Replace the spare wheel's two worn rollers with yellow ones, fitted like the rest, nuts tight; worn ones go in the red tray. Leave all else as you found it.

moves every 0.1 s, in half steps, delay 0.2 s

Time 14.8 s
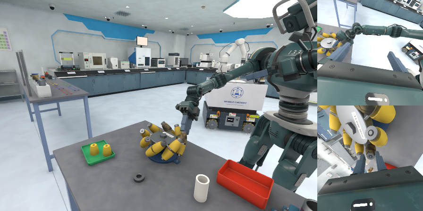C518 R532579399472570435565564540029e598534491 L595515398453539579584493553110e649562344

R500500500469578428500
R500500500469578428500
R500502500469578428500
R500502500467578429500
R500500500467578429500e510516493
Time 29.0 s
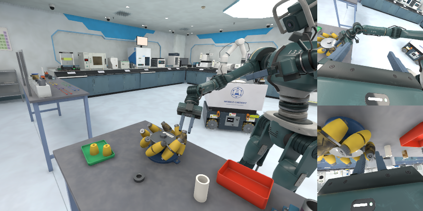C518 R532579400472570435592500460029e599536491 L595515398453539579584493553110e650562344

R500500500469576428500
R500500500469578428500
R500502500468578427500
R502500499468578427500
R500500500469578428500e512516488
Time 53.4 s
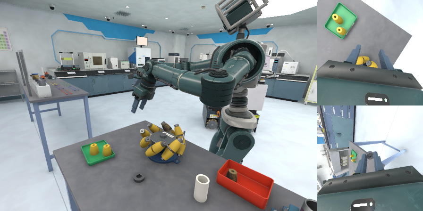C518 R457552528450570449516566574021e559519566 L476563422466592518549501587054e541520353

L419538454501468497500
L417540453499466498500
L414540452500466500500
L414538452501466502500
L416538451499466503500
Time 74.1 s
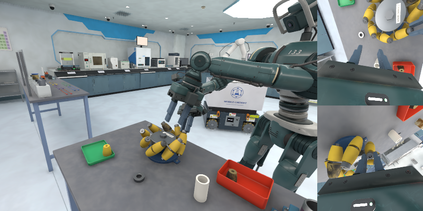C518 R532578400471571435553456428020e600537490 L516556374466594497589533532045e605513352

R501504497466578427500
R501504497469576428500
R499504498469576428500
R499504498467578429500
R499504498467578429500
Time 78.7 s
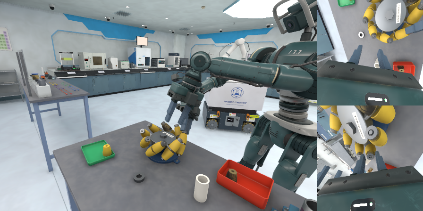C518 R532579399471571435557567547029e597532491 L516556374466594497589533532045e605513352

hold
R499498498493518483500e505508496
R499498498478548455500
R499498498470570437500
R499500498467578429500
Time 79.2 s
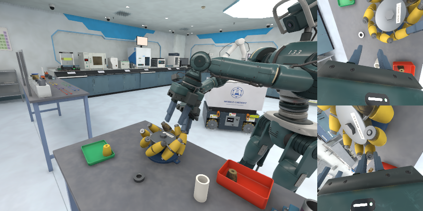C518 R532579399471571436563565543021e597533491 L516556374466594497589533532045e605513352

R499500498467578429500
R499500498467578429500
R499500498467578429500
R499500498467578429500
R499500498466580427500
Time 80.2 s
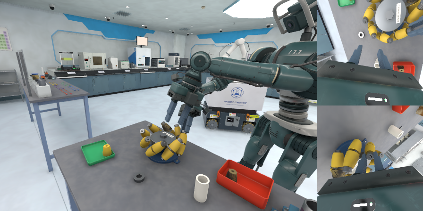C518 R532579399471571436537446424021e600537489 L516556374466594497589533532045e605513352

R501500497466578427500
R501500497467578429500
R501500497467578429500
R501500497467578429500e513516486
R501500497467578429500
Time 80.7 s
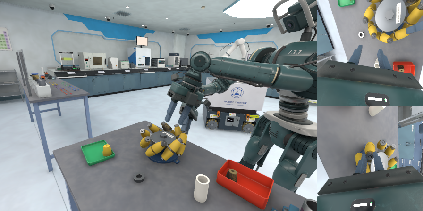C518 R532579399471571436442434453021e602540487 L516556374466594497589533532045e605513352

R501500497467578429500
R501500497468578431500
R501500497467578429500
R499500498474562446500
R499500498487530475500
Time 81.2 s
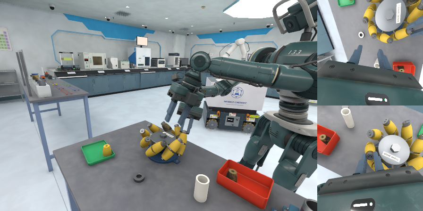C518 R532579399471571436405487528021e605544483 L516556374466594497589533532045e605513352

hold
hold
R499500498500500500510
R499500498500500500509
hold
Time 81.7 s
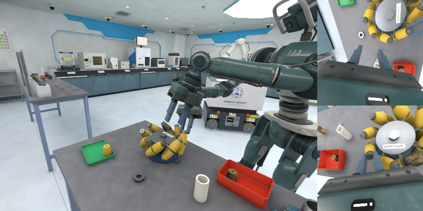C518 R532579399471571435417515554021e606545482 L516556374466594497589533532045e605513352

hold
R500500500502494506500
R500500500513468531500
R500500500525440557500
R501500502529424568500
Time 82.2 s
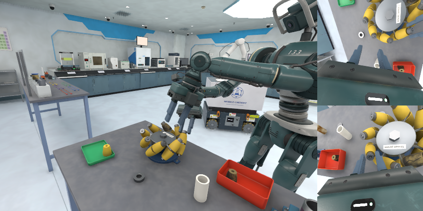C518 R532579399471571435416514552030e606545482 L516556374466594497589533532045e605513352

R500500500533422571500
R498500501534422573500
R500498500533422571500
R500500500533422571500
R500500500531422572500
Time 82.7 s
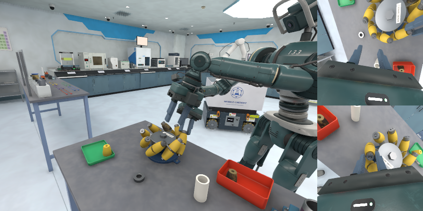C518 R532579399471571436413452486030e603542485 L516556374466594497589533532045e605513352

R500500500530422570500
R500500500533420571500
R500500500533422571500
R500500500533422571500
R500498500532422573500
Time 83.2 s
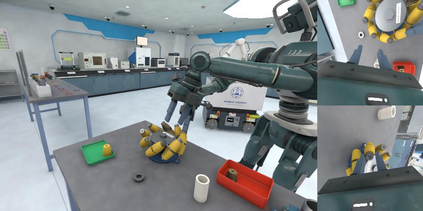C518 R532579399471571435492431428030e601539488 L516556374466594497589533532045e605513352

R500500500532422573500
R500500500533422571500
R500500500533422571500
R500500500532422569500
R500500500533422571500
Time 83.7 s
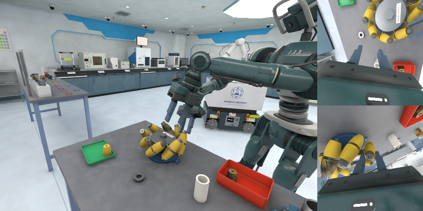C518 R532579399471571435578479442030e599536490 L516556374466594497589533532045e605513352

R500500500531422572500
R500500500531422572500
R500500500533422571500
R500500500530428565500
R500500500517456540500
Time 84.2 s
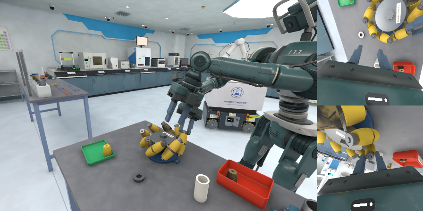C518 R532579399471570435587548513030e597533491 L516556374466594497589533532045e605513352

R500500500506486513500
R500500500501498502500
R500500500500500500480
hold
hold
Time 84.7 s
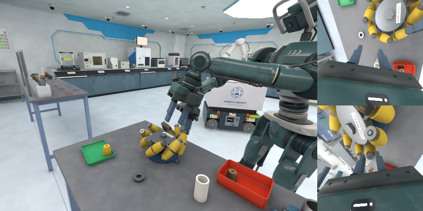C518 R532579399471570435558567546030e597532491 L516556374466594497589533532045e605513352

hold
R499498498499502498500
R499498498494516485500
R499498498485534470500
R499498498477554451500e507512497
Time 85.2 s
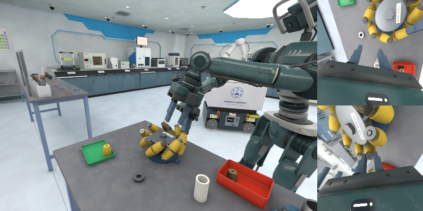C518 R532579399471571435559566546021e597532491 L516556374466594497589533532045e605513352

R499498498470570437500
R499498498467578429500
R499498498466578427500
R499498498468576431500
R499498498467578429500
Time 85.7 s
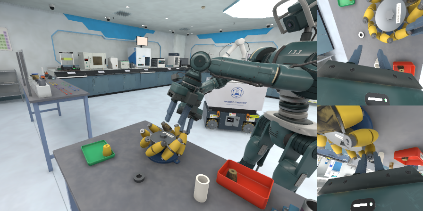C518 R532579399471571436595531492021e598534490 L516556374466594497589533532045e605512352

R499498498467580429500
R499498498467578429500
R499498498467578429500
R499498498468578431500
R499498498467580429500
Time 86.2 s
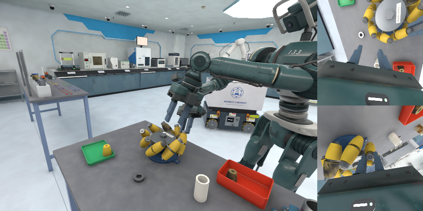C518 R532579399472571435560461430021e599537489 L516556374466594497589533532045e605512352

R499498498468578431500
R499500498468578431500
R499500498467578429500
R499500498467578429500
R499500498468578431500e512516488
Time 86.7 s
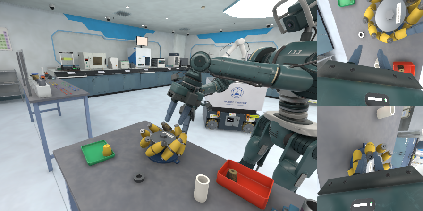C518 R532579399471571435466430438021e601539487 L516556374466594497589533532045e605512352

R499500498468578431500
R499500498467578429500
R499500498467578429500
R499500498469574433500
R500500500474562444500
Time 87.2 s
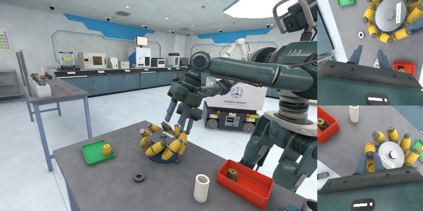C518 R532579399471571435405468507021e604543484 L516556374466594497589533532045e605512352

R500500500483544460500
R500500500490526478500
hold
hold
hold
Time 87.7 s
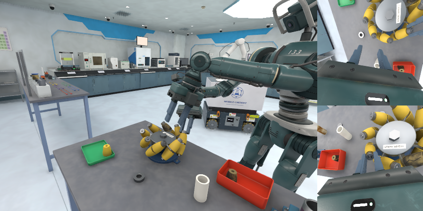C518 R532579399471571435418516554021e606545482 L516556374466594497589533532045e605512352

R500500500500500500510
R500500500500500500509
hold
R500500500
R500500500506486515500
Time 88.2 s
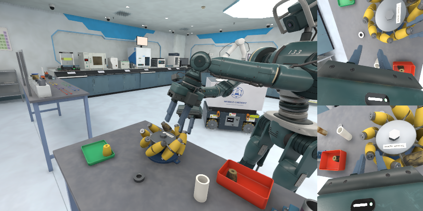C518 R532579399472571435418517554030e606544482 L516556374466594497589533532045e605512352

R500500500517460539500
R500500500525438557500
R500500500530426565500
R500500500533422571500
R500500500533424571500
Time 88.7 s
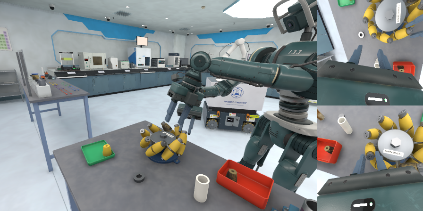C518 R532579399471570435406490531030e605544484 L516556374466594497589533532045e605512352

R500500500531422572500
R500498500531422572500
R498500501533422571500
R500500500533424571500
R500500500533422571500
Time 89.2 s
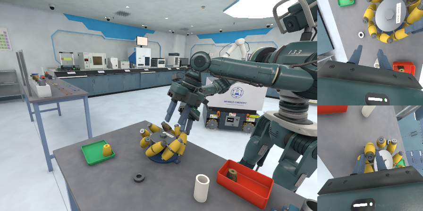C518 R532579399471570435440434455030e602540487 L516556374466594497589533532045e605512352

R500500500532422569500
R498500501531422572500
R500500500531422572500
R502500499533422571500
R500498500533424571500
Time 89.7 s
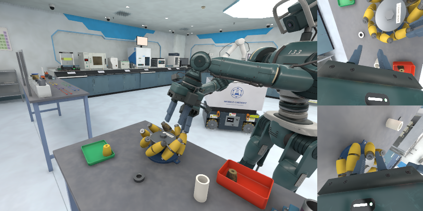C518 R532579399471570435533444424030e600537489 L516556374466594497589533532045e605512352

R500498500531422572500
R500500500533422571500
R500500500533422571500
R500500500533422571500
R498500501533422571500
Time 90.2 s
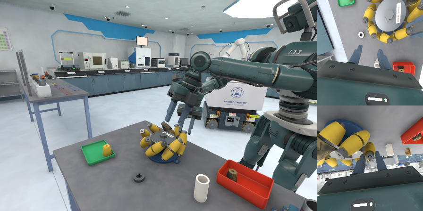C518 R532579399471571435594509468030e598534490 L516556374466594497589533532045e605512352

R500500500533422571500
R500500500529426568500
R500500500528430564500
R500500500522446547500
R502500499511476521500
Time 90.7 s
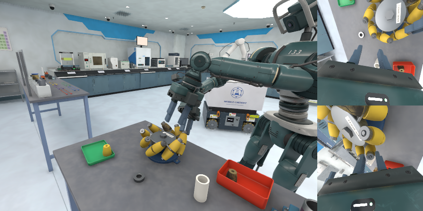C518 R532579399471570435563565542030e597532491 L516556374466594497589533532045e605512352

R502500499502494506500
R500500500
R500500500499500498480
hold
R500500500
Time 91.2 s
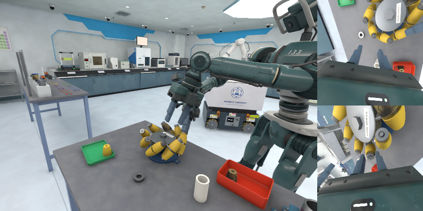C518 R532579399471570435535571561030e597531491 L516556374466594497589533532045e605512352

hold
R499498498494514487500e506508498
R499498498483540466500
R499498498474560446500
R499498498470572435500
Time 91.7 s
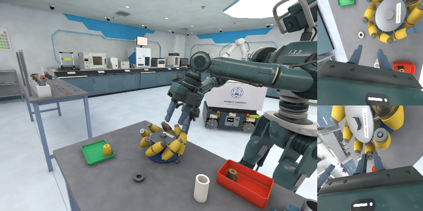C518 R532580399472571435541570559020e597532491 L516556374466594497589533532045e605512352

R499498498468578431500
R499498498467578429500
R499500498468578431500
R499500498467578429500
R499500498467578429500
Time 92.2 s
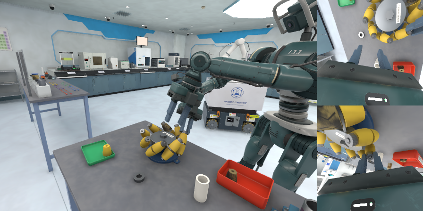C518 R532579399471571435594535497020e598534490 L516556374466594497589533532045e605512352

R499500498467580429500
R499500498467578429500
R499500498467578429500
R499500498467578429500
R499500498467578429500
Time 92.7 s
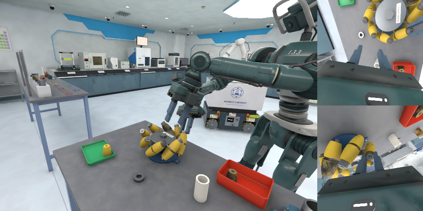C518 R532579399472571435564464432020e599536489 L516556374466594497589533532045e605512352

R499500498467580429500
R499500498468578431500
R499500498467578429500
R499500498467578429500
R499500498469574433500
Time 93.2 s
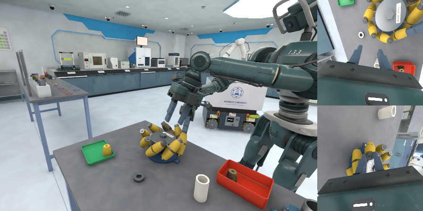C518 R532580399471571435471429436020e601539487 L516556374466594497589533532045e605512352

R499500498471568438500e512514486
R499500498474560446500
R499500498478552453500
R499500498479548457500
R499500498480548459500 L500500500
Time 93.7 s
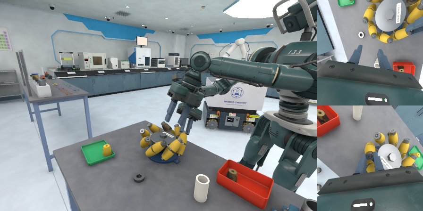C518 R532580399471571435409458494020e603542485 L516556374466594497589533532045e605512352

R500500500481548456500
R500502500481548456500
R500502500486536467500
R500502500493516483500
hold
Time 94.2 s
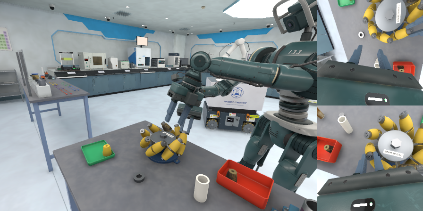C518 R532579399471571435407495536020e605544483 L516556374466594497589533532045e605512352

R500502500499502498500
hold
hold
R500502500500502500512
hold
hold
